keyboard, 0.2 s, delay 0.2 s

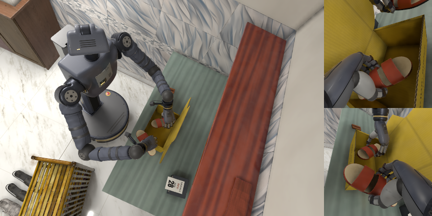R 132 1208 227, 0 100 5, 80 -3 60, 52, tips 16 15 124, 21 84 126, 4 82 125, -12 78 122, -28 80 109. L 255 1281 389, 1 100 -1, -28 1 96, 52, tips 15 -13 124, 20 -82 125, 4 -80 125, -13 -76 121, -27 -78 109. Base. Camera 2190, 17 92 35, 98 -18 0

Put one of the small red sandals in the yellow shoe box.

R> x15 L> f30 x15
